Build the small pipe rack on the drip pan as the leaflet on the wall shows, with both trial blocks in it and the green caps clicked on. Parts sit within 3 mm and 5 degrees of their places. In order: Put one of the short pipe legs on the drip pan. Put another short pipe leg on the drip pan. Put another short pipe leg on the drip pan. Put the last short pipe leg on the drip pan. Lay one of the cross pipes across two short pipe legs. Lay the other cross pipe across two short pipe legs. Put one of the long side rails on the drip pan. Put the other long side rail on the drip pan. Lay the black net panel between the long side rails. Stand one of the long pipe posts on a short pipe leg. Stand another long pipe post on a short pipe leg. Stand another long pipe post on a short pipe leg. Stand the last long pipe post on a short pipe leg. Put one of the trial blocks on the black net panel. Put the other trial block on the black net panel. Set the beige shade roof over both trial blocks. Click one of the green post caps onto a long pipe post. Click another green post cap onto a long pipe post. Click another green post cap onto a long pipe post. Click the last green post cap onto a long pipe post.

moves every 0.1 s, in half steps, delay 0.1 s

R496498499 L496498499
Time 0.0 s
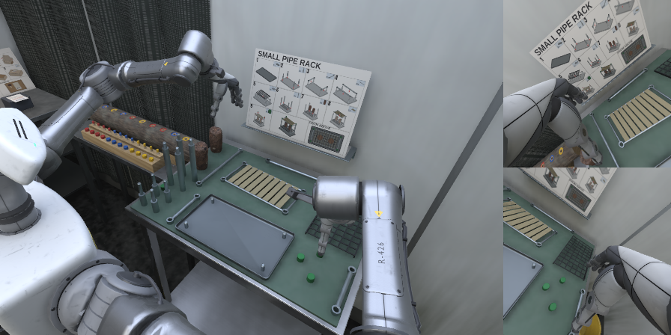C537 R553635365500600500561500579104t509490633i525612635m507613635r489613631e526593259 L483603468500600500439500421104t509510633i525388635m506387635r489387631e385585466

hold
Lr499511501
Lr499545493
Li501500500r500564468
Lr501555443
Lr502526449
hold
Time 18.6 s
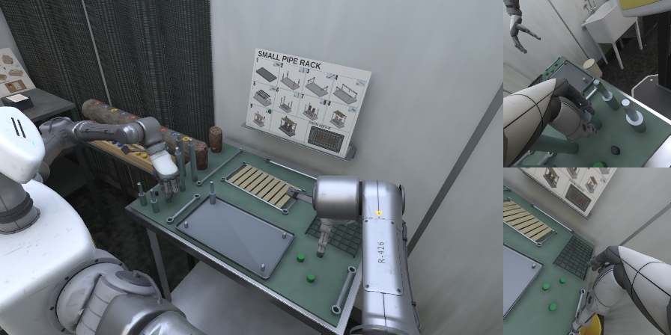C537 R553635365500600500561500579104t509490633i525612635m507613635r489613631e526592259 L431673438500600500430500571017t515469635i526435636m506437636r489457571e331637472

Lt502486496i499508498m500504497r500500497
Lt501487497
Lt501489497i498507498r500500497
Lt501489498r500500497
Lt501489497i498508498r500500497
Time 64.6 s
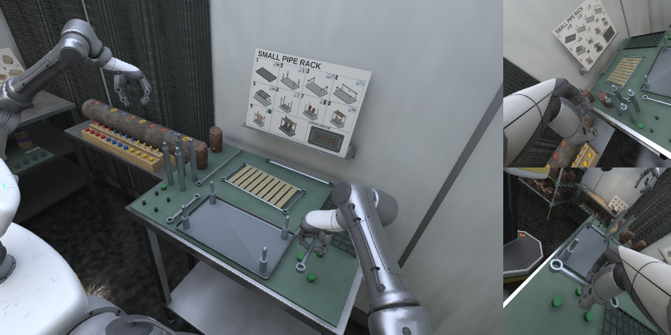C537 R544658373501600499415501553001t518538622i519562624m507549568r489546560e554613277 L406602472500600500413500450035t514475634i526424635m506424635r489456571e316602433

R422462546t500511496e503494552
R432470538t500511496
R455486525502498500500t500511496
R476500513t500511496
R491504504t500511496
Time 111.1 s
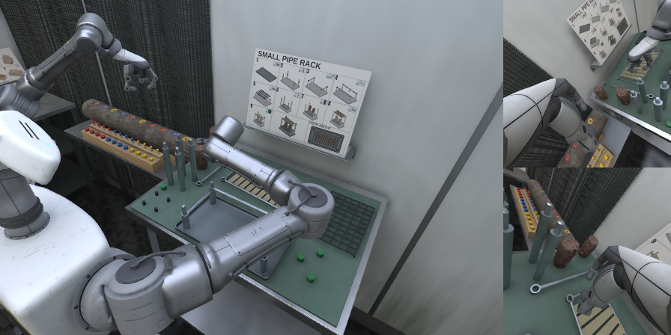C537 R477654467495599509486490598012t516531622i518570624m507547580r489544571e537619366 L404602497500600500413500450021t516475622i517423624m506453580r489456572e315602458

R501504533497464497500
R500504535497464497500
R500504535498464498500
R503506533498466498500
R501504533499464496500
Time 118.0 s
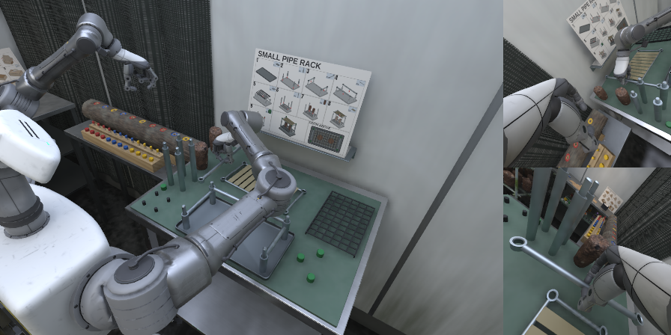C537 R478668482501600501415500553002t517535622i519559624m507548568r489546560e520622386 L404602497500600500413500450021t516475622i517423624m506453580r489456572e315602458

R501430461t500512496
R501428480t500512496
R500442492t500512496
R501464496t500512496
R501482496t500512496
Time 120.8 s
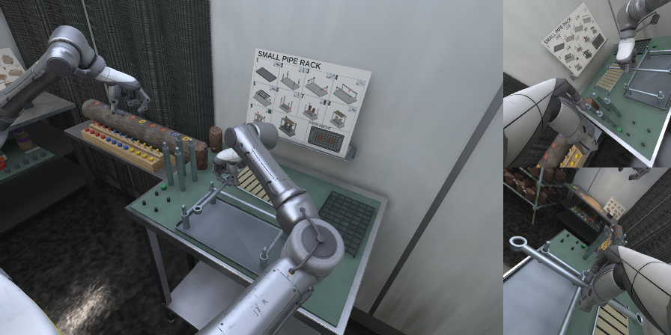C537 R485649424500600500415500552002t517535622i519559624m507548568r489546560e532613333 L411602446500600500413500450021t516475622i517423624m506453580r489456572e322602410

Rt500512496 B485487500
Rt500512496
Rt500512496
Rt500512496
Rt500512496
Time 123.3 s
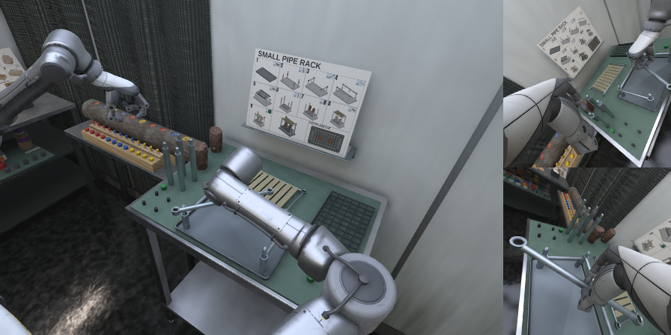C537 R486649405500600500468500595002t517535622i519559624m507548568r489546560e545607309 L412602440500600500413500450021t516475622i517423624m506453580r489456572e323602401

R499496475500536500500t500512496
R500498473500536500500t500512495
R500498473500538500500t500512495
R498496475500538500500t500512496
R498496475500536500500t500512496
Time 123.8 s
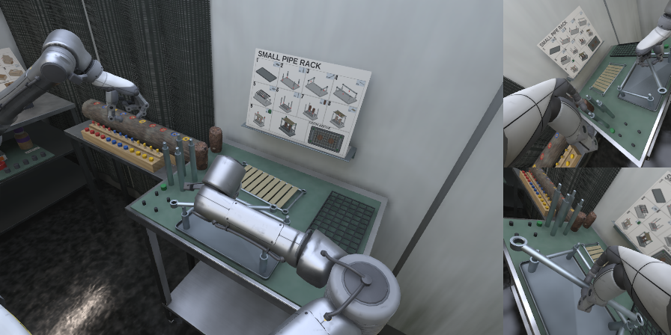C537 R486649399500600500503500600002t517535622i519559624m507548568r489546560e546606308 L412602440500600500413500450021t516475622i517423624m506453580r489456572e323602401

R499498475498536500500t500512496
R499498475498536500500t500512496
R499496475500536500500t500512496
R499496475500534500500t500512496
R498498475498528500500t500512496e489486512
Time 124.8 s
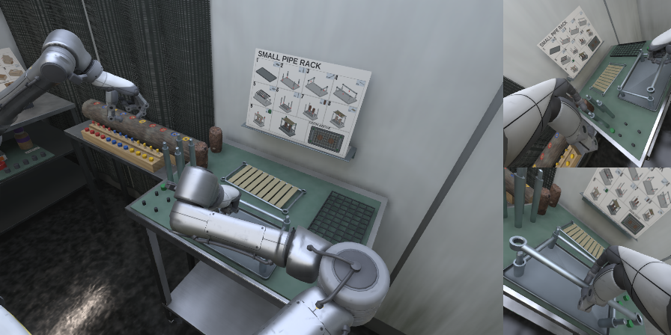C537 R485650389500600500551500586002t517535622i519559624m507548568r489546560e543604311 L412602440500600500413500450021t516475622i517423624m506453580r489456572e324602401

Rt500512496
Rt500512496
R498502498500502500500t500512496
R500514498498504498500t500512496
R500526500499506496500t500512496
R500528498t500512496
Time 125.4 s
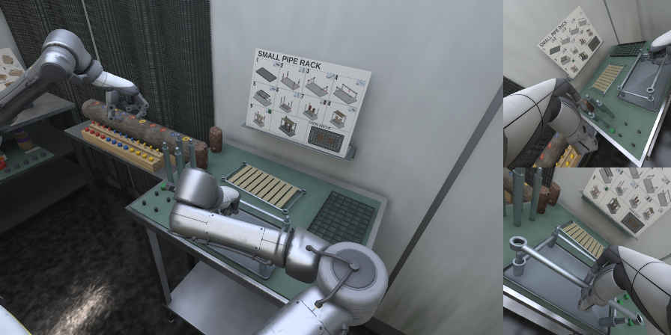C537 R485652389500600499553500585002t517535622i519559624m507548568r489546560e543605312 L412602440500600500413500450021t516475622i517423624m506453580r489456572e323602401

R501528496t500512496
R501536496t500512496
R501540496t500512496
R500530498t500512496
R500520498t500512496
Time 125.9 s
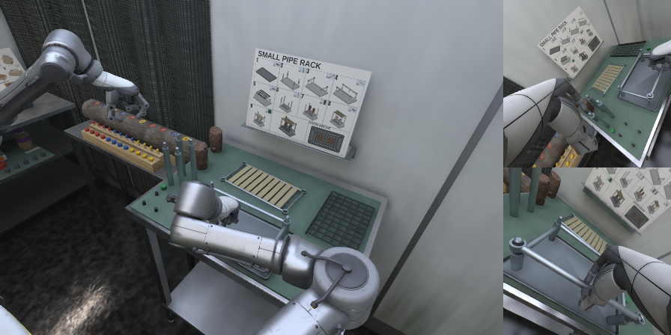C537 R485662389502600499554500584002t517535622i519559624m507548568r489546560e543611314 L412602440500600500413500450021t516475622i517423624m506453580r489456572e324602401

R501514496t500512496
R501508496t500512496
R500502498t500512496
R500502498t500512496
Rt500512496
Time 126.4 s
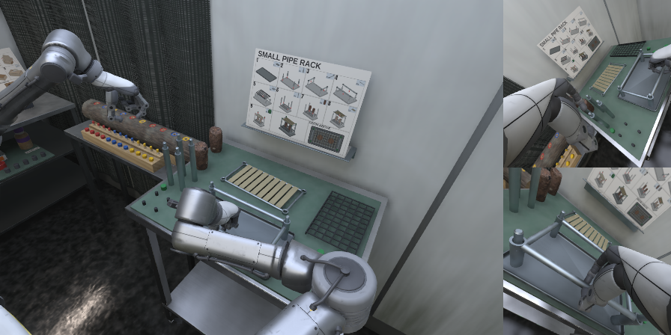C537 R485666389502600499554500584002t517535622i519559624m507548568r489546560e543614314 L412602440500600500413500450021t516475622i517423624m506453580r489456572e323602401

Rt500512496
Rt500512496
Rt500512496
Rt500508498i501493497
Rt500502499i500498499
Rt500499500i500501500
R501500496
Rt500499500i500501500
hold
Rt499496500i499503500
Rt499496500i499504500
hold
Rt500499500i500505499m500499505r500498505
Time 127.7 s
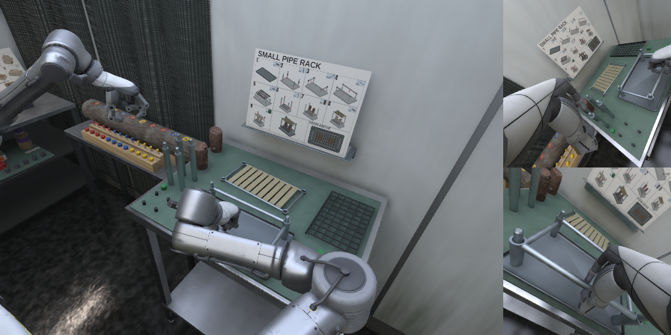C537 R485666389502600499554500584008t517531622i519563624m507548568r489546560e543614314 L412602440500600500413500450021t516475622i517423624m506453580r489456572e324602401

Rt500501501i499504500m500499506
Rm499500506r500500507
Rt501502500m499500507r500499506
R500496498t500502500r500499506
R500490498m500500502
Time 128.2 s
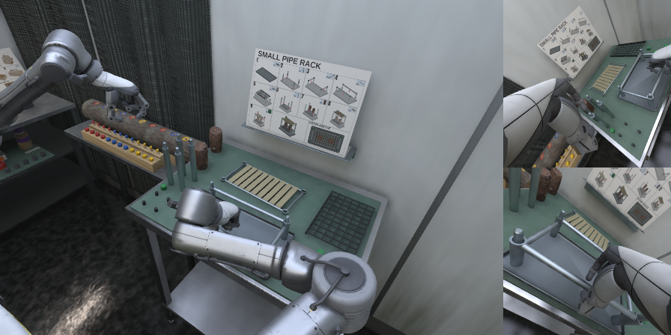C537 R485666389502600499554500584012t516531622i518569624m507547575r489545567e543614314 L412602440500600500413500450021t516475622i517423624m506453580r489456572e324602401

R501472496m500500502e498478500
R503456495m500500502
R515454489500498500500
R531454480500492500500
R552446471500488502500
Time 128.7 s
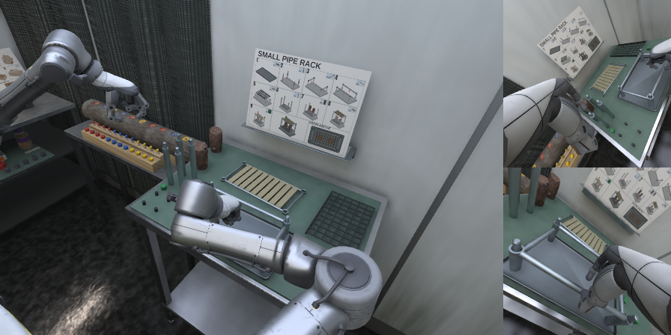C537 R486659388502600499554499584010t517532622i518569624m507547580r489544571e543608312 L412602440500600500413500450021t516475622i517423624m506453580r489456572e323602401

R568440462500484502500
R575438460500482500500
R577436458500482500500e536466404
R577434458500482500500e528464404
R575434460500482500500
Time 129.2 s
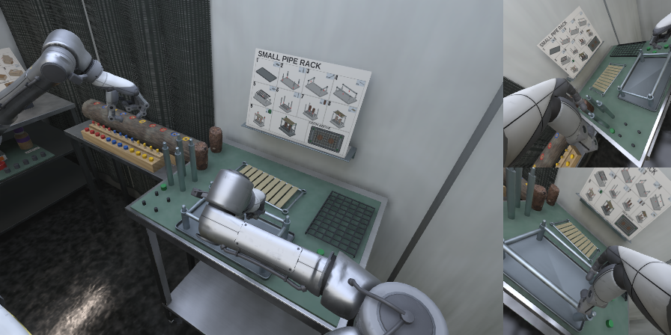C537 R504643379501600500541500591010t517532622i518569624m507547580r489544571e554600290 L413602440500600500413500450021t516475622i517423624m506453580r489456572e323602401

R577436460500484502500
R577436460500484502500
R577436458500482500500
R577434458500482500500
R575434460500482500500
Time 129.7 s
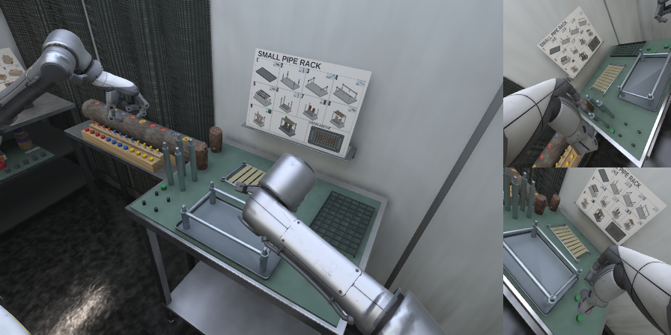C537 R524626369501600500525500597010t517532622i518569624m507547580r489544571e558593265 L413602440500600500413500450021t516475622i517423624m506453580r489456572e323602401

R575436460500482500500
R577436460500484500500
R574438462500484500500e493482468
R563444465498486500500
R552454471498492500500
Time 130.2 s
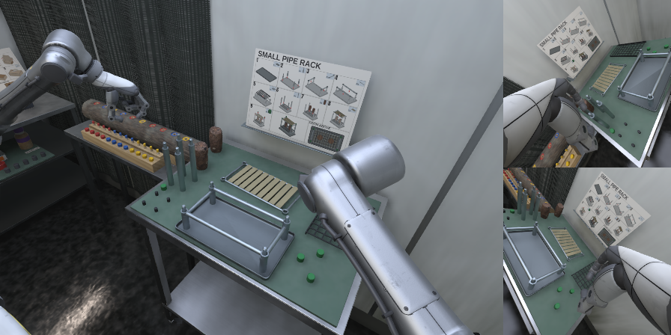C537 R545609358500600500509500600010t517532622i518569624m507547580r489544571e557589250 L413602440500600500413500450021t516475622i517423624m506453580r489456572e323602401

R534468479
R517484488
R507492495500500498500
hold
hold
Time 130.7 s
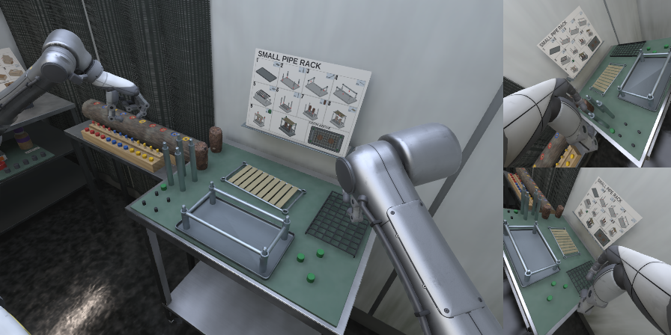C537 R554602354500600500505500600010t517532622i518569624m507547580r489544571e556587248 L413602440500600500413500450021t516475622i517423624m506453580r489456572e324602401

hold
hold
B501499500
B508494500
B520486500
B532477500
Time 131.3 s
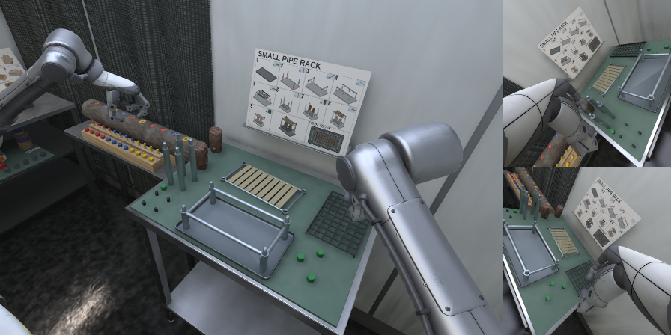C537 R555601354501600500505500600010t517532622i518569624m507547580r489544571e558587249 L414602440501600500413501450021t516475622i517423624m506453580r489456572e325602402

R514508503 B540471500
B545467500
B546466500
B543468500
B536474500
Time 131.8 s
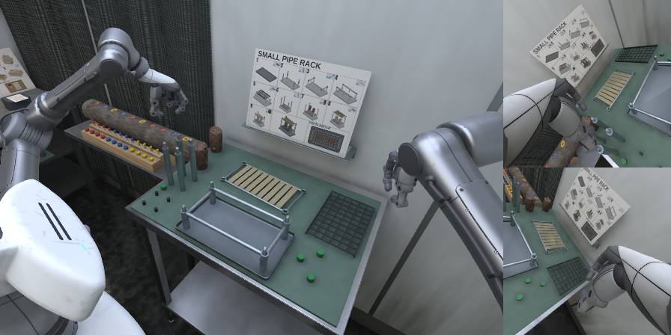C537 R580602365500600500505500600010t517532622i518569624m507547580r489544571e582587259 L439603451500600500413500450021t516475622i517423624m506453580r489456572e350603412

B527480500
B516488499
hold
hold
hold
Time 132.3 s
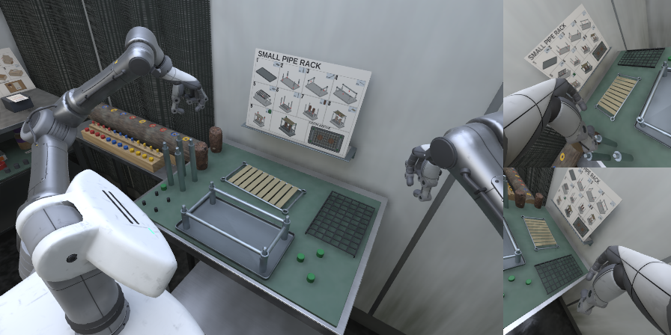C537 R594602370500600500505500600010t517532622i518569624m507547580r489544571e596587264 L453602456500600500413500450021t516475622i517423624m506453580r489456572e363602418

hold
hold
hold
hold
hold
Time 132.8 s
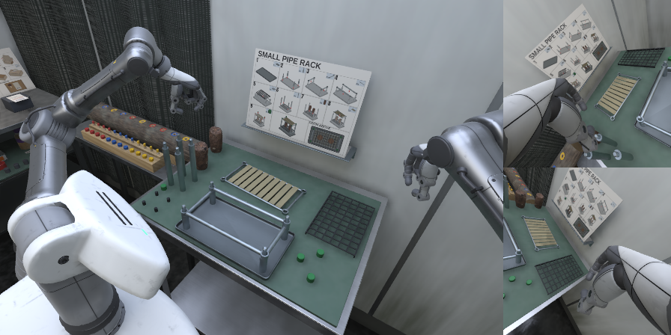C537 R594602370500600500505500600010t517532622i518569624m507547580r489544571e596587264 L453602457500600500413500450021t516475622i517423624m506453580r489456572e364603418

hold
hold
Ri500501501
Rt498494506i499510507m500501510
Rt496479512i501524512m499509532
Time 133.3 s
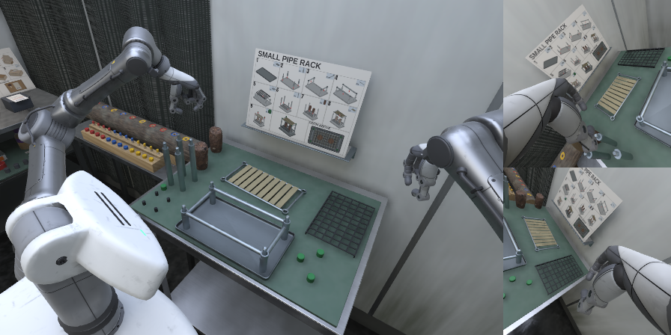C537 R594602370500600500505500600010t517532622i518570625m507547580r489544571e596587264 L453602456500600500413500450021t516475622i517423624m506453580r489456572e364602418

Rt493465511i505532510m498538550
Rt494465504i505528504m498560543
Ri505516500m501548524
Ri504510498m502531504
Rt499496499m502514500
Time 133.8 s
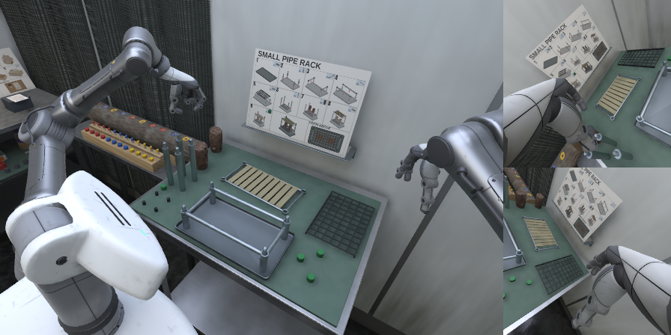C537 R594602370500600500505500600097t509492633i523609636m505602636r489544571e596587264 L453602456500600500413500450021t516475622i517423624m506453580r489456572e364602418

Ri502503499
Rt500502500i501499500m500498500
R496512509500494500500t501507501i500493501
R492530527500484500500m500495500
R487552546500474500500t500505501i500497500m500499500
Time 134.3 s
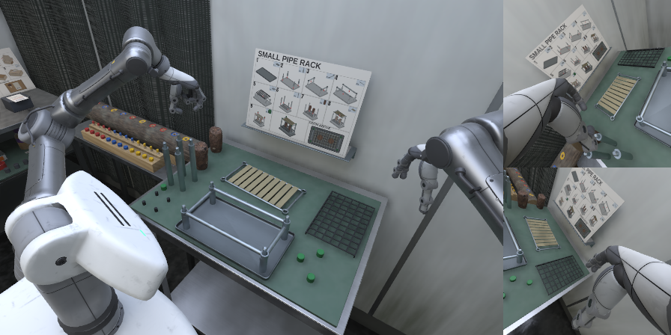C537 R593604372500600500502500600097t509494633i525608635m507607635r489544571e596588265 L453602456500600500413500450021t516475622i517423624m506453580r489456572e364602418

R484568560500466500500t500501500m500499500
R482578568500462500500t500503500i500499500m500498500
R482580570502462500500t500510501i500495501m500494500r500500498
R482578568502462500500t500499500i500499500m500499500r500500501
R482578568502462500500r500500501e498542580
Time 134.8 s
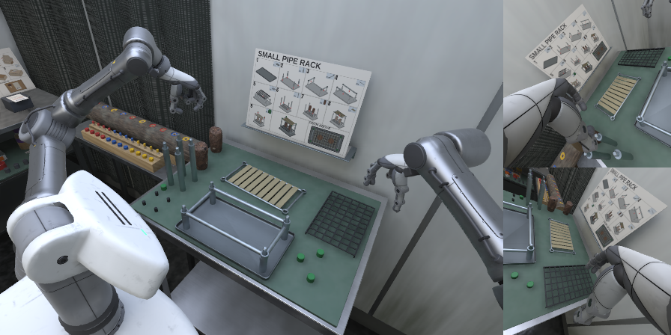C537 R589623389500600500469500595085t511502634i525603636m507603635r489544570e599597280 L453602456500600500413500450021t516475622i517423624m506453580r489456572e364602418

R482578568502462500500
R481580567500462500500
R482578570500462498500
R482578570500462498500
R482578568502462500500
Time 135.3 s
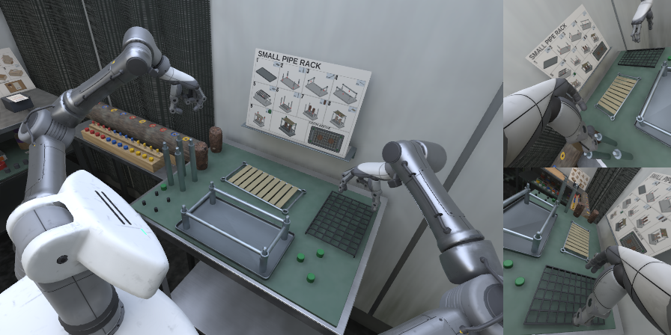C537 R585645409500600499437500578092t510497634i525605635m507605635r489544572e596609303 L453602456500600500413500450021t516475622i517423624m506453580r489456572e363602418

R482578568502462500500
R483574564500466498500
R483566558500474498500
R486548542502484498500
R492528525
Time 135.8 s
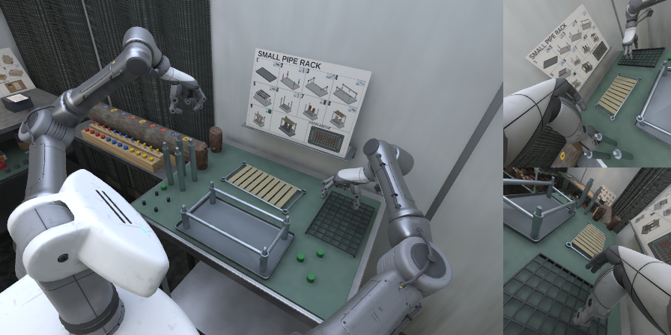C537 R580666426499600499417499556092t510497634i525605635m507605635r489544572e583620330 L453602457500600500413500450021t516475622i517423624m506453580r489456572e363602418

R498510510
R500502498
R499498496500500498500
hold
hold
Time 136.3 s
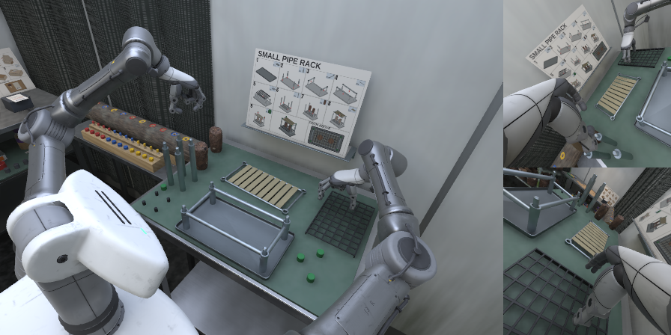C537 R580668429500600500416500554092t510497634i525605635m507605635r489544572e579622335 L453602456500600500413500450021t516475622i517423624m506453580r489456572e363602418

hold
hold
R501496496
hold
hold
R496516489e503504495
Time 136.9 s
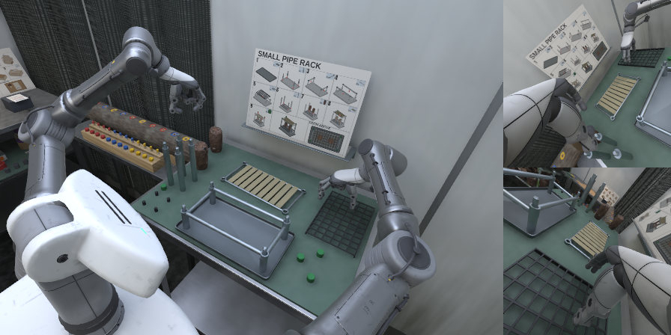C537 R580668429500600500416500554092t510497634i525605635m507605635r489544572e579622335 L452602456500600500413500450021t516475622i517423624m506453580r489456572e363602418

R492534482
R494542480
R495540487
R498534491
R499522494
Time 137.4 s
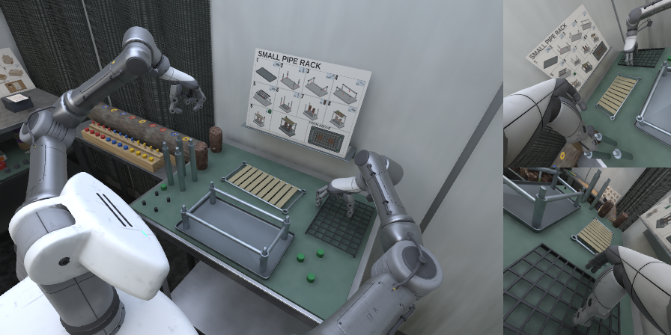C537 R579676427500600500416500554092t510497634i525605635m507605635r489544572e582626331 L453602456500600500413500450021t516475622i517423624m506453580r489456572e364603418

R499510496
hold
hold
Rt500503500i500496500m500496500
Rt501504500i500495500m500495500
Rt501504500i500495500m500495500
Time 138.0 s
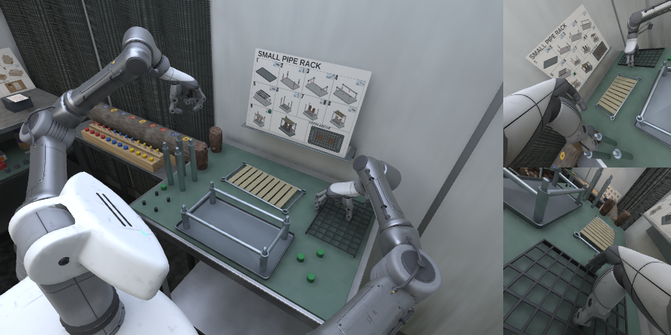C537 R578680426500600500416500554091t510497634i525604635m507604635r489544572e582628330 L452602456500600500413500450021t516475622i517423624m506453580r489456572e364603418

Rt501504500i500495500m500495500
Rt501504500i500495500m500495500
Rt500501500i500499500m500499500
Rt500508501i500497501m500497500r500500498
Rt501516501i500494501m500495500r500500497
Rt501520501i499491501m500492500r500500497
Rt500518500r500500497
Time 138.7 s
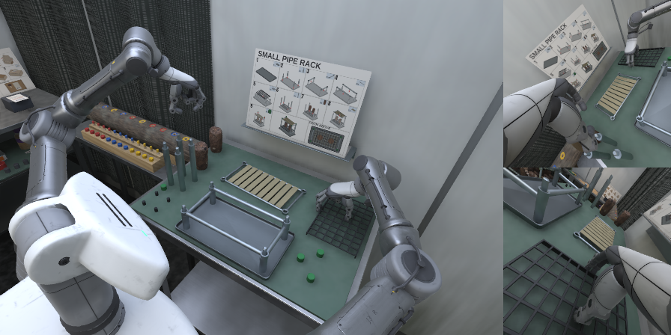C537 R578680426500600500416500554081t511502634i526599636m507599635r489544570e582628330 L453602456500600500413500450021t516475622i517423624m506453580r489456572e364603418

Rt500518500i499490500m500491499r500500497
Rt500517500r500500497
Rt500517500r500500497
Rt500518500r500501497
Rt500518500i500492500r500501497
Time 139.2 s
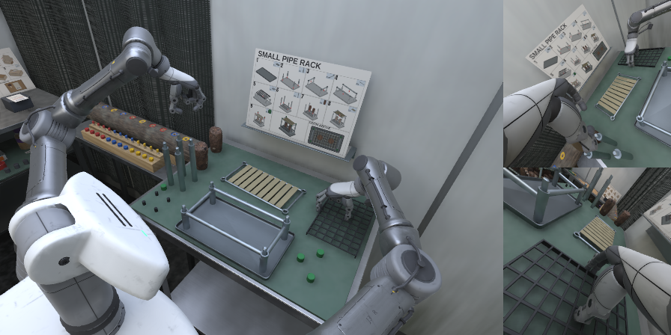C537 R578680426500600500416500554080t511502634i525598635m507598635r489544565e582628330 L452602456500600500413500450021t516475622i517423624m506453580r489456572e364603418

R499486496t500518500r500501497
R499464496t500518500r500501497
R493444494500506502500t500518500
R479432491500512502500t500518500i499491501r500501499
R463424490500522500500t500518500r500501499e523460472
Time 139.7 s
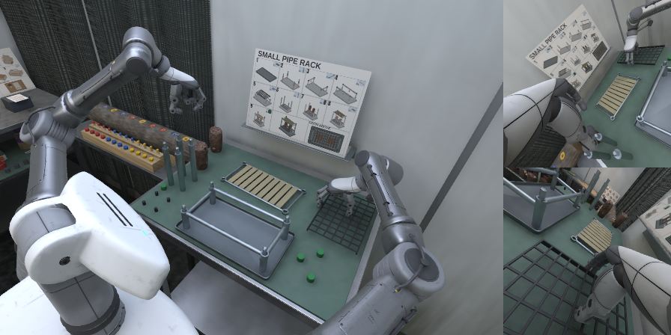C537 R578673426500600500417500556080t511502634i526598635m507599635r489545561e583625330 L453602457500600500413500450021t516475622i517423624m506453580r489456572e364603418

R448420486500532500500t500518500
R438422484502536500500t500518500
R436428483502538500500t500518500
R436442485500538502500t500518500
R436464485500538502500t500518500
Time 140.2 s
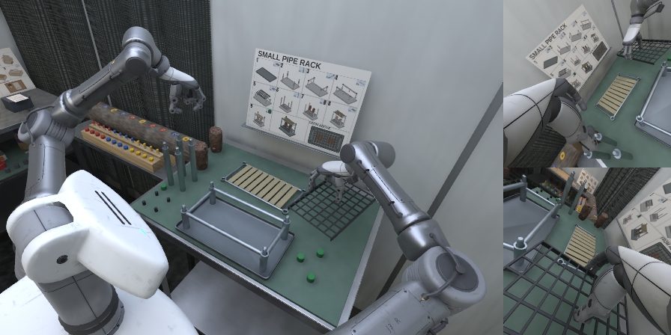C537 R564653423501600500436500577080t511502634i526598636m507599635r489546560e590613319 L452602456500600500413500450021t516475622i517423624m506453580r489456572e363602418

R436482485500538502500t500518500
R436492483500538502500t501518500
R436496483500538500500t501518500
R436500483502538502500t501518500
R436500485502538502500t501518500
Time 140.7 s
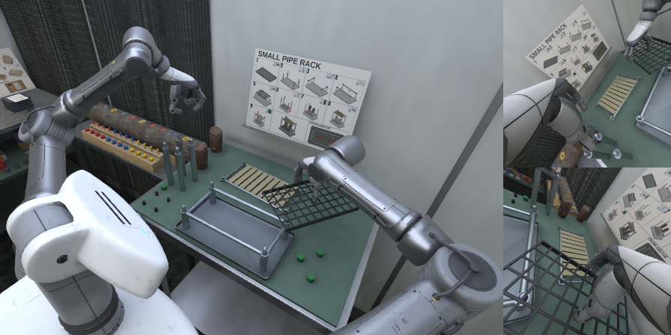C537 R548648420500600500464500593080t511502634i526598636m507599635r489546560e591607316 L453602456500600500413500450021t516475622i517423624m506453580r489456572e363602418

R436498485500538502500t501518500
R436498485498538500500t501518500
R434498483500538500500t501518500
R436498483500538500500t501518500e469486544
R436498483500538502500t501518500
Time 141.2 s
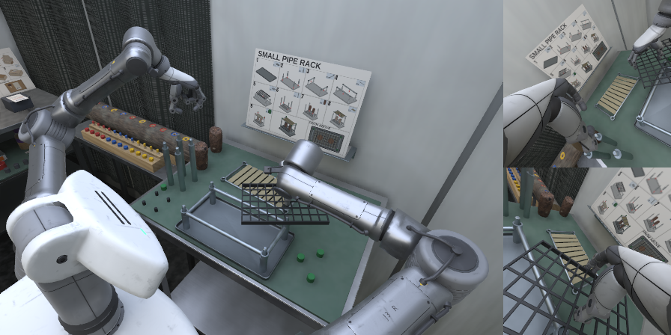C537 R529648417500600500503500600080t511502634i526598636m507599635r489546560e587606322 L452602456500600500413500450021t516475622i517423624m506453580r489456572e363602418

R436498485500538500500t501518500
R436498485498538500500t501518500
R436498485498536500500t501518500
R438502484500534500500t501518500
R442508485500528500500t501518500
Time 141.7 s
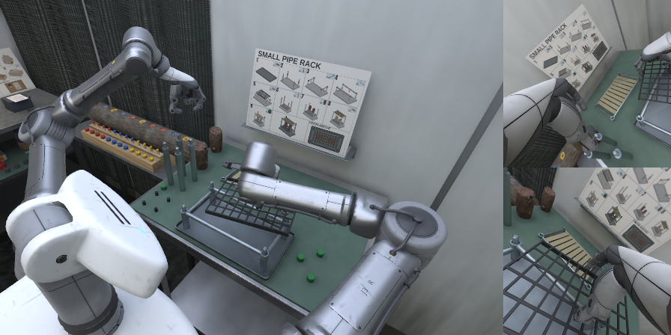C537 R513648414500600500535500594080t511502634i526598636m507599635r489546560e575602336 L452602456500600500413500450021t516475622i517423624m506453580r489456572e364602418

R446516486500518500500t501518500
R459522489500510500500t501518500
R479524493t501518500
R495518495t501518500
R501508496t501518500
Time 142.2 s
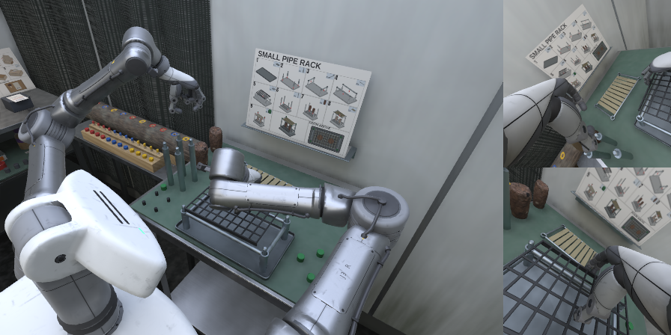C537 R499653411500600501552499585080t511502634i526598636m507599635r489546560e566603346 L452602457500600500413500450021t516475622i517423624m506453580r489456572e364602418

Rt501518500
Rt501518500
Rt501518500
R503504497500502502500t501518500
R507518497499504504500t501518500e507512497
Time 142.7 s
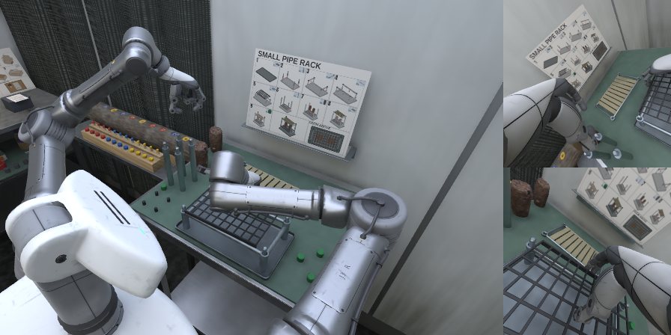C537 R499654411500600500552500586080t511502634i526598636m507599635r489546560e566604346 L452602456500600500413500450021t516475622i517423624m506453580r489456572e364602418

R508526500t501518500e507514497
R504524499t501518500
R501520496t501518500
R499514496t501518500
R501508496t501518500
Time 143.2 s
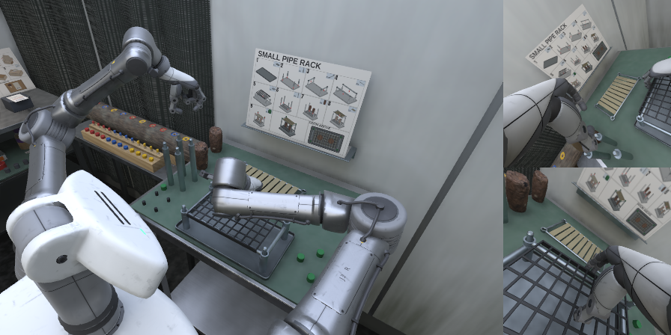C537 R500660411498600500553501585080t511502634i526598636m507599635r489546560e566607346 L452602457500600500413500450021t516475622i517423624m506453580r489456572e364602418

R500504498t501518500
Rt501518500
Rt501518500
R501500496500500502500t501518500
Rt501518500
Rt501518500m499491500
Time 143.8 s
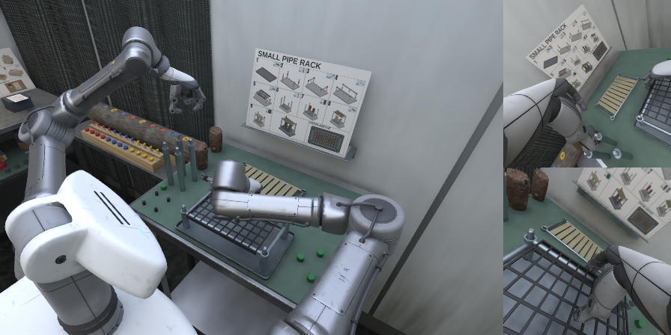C537 R500662411498600500553501585080t511502634i526598636m507599635r489546560e567608346 L452602456500600500413500450021t516475622i517423624m506453580r489456572e364602418

Rt501518500 Lt500501501i500499501m500500501
Rt501518500 Lt498506507i501491508m500499513
Rt501518500 Lt496518512i502478512m499489534
Rt501518500 Lt494529510i506470509m499459550
Rt501518500 Lt495527505i507478504m500444542
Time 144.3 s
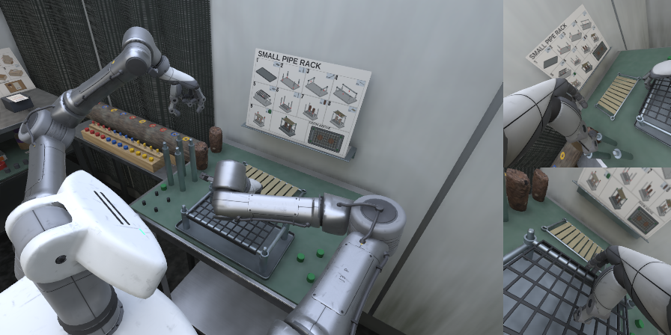C537 R500662411498600500553501585080t511502634i526598636m507599635r489546560e567608346 L452602456500600500413500450042t513486632i518407634m506449604r489456572e364602418

Rt501518500 Li506487500m501448521
Rt501518500 Lt499508498i504495499m501469503
Rt501518500 Lm501487499
Rt501518500
Rt500509500i500496500m500496500 L494504499498496500500t501496501i500501500m500505500
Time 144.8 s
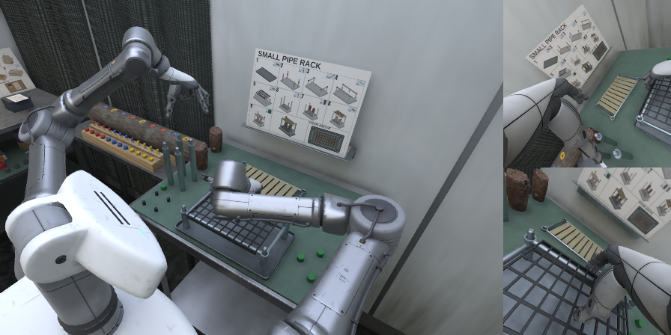C537 R500662411498600500553501585080t511502634i526598636m507599635r489546560e567608346 L452602456500600500413500450104t509509633i526390636m507388635r489456572e364602418

Rt500500501i500499500m500499500 L483514502495490497500t501492501i500504500m500510500
R500500498t500499500i500501500m500501500 L470524505491482494500t502489501i500507499m500512500
L457536509488476491500t502488500i500505498m500511500
Rt500501500i500502500m500502500 L450542511486472489500t502489500i500503498m500511500
R501496496t500499500 L448544511485470486500t502490500i500503499m500511500
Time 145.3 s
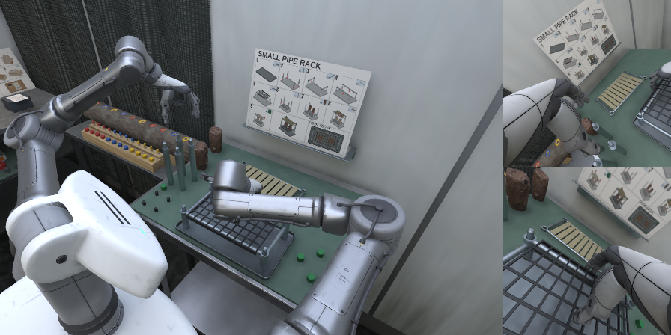C537 R500662411498600500553501585084t510500634i526600636m507600635r489546560e567608346 L445609458506600493422500438079t511496634i525400636m507402635r489456572e356604414

Ri500502500m500502500 L448544511485470486500t502490500i500506500m500511500
R501496496 L448546511487470487500t502489500i500510500m500511500
R499486496m500502500r500499504 L446546510489470485500t502490500i500511500m500511500
R499466496i500501500r500497507 L447546508489470483500t502491500i500511500m500506500
R506456493i500501500r500497507 L447546508489470483500t501493500i500511500m500505500
